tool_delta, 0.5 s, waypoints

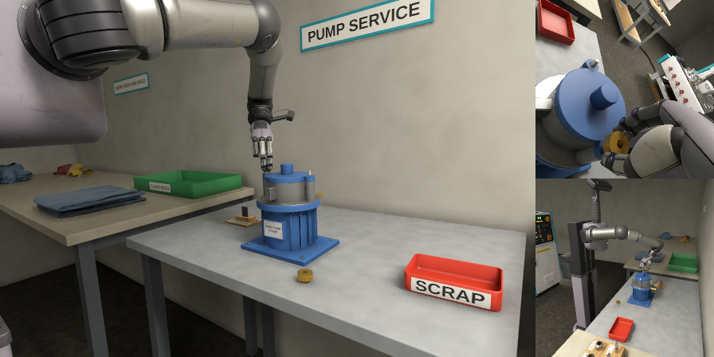R -7 89 793, -1 100 1, -2 1 -100, 22, tips 14 22 105, 20 56 106, 5 56 105, -8 35 47. Base. Camera 292, -1 15 99, 100 5 0

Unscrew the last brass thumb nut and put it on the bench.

R501502499499500345485t501525491i498488496m499489495r500500500 B500500500
